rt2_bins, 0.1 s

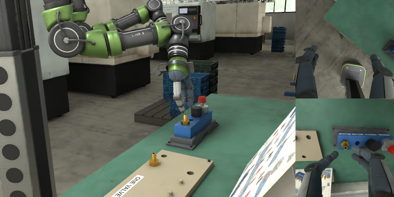R 489 -206 128, 16 0 -99, 40 92 6, 31, tips 0 -25 146, 12 24 147, -12 24 147. L 507 236 219, 37 7 -93, 8 -100 -4, 126, tips 0 75 145, 12 -74 147, -12 -74 147. Base. Camera 376 -1107 397, 0 97 -26, 100 -1 -3

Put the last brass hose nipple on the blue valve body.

0 124 121 127 126 128 136 186 128 128 128 128 128 128 128 128 128 128 128 128 128 128 128 0 128 128 128 128 128 128 128 128 128 128 128 128
